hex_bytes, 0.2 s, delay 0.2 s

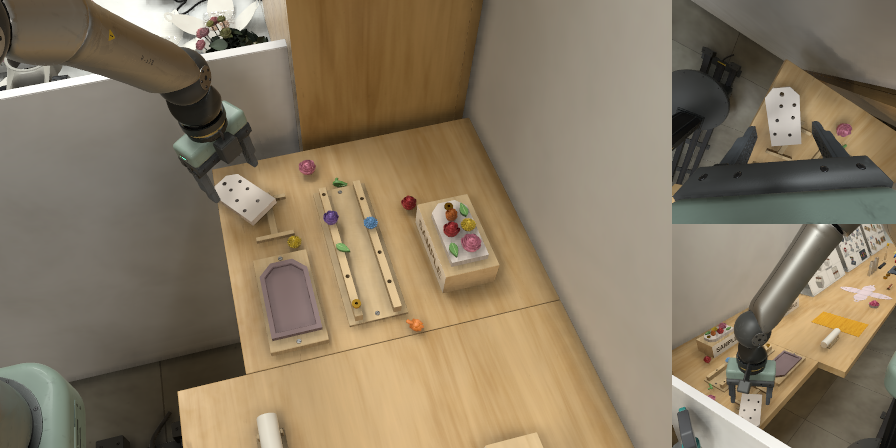R -199 814 669, 14 99 2, 65 -10 75, 78. Camera 1684, -3 82 57, 100 4 0

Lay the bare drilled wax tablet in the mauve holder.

7FF80386880080080049E
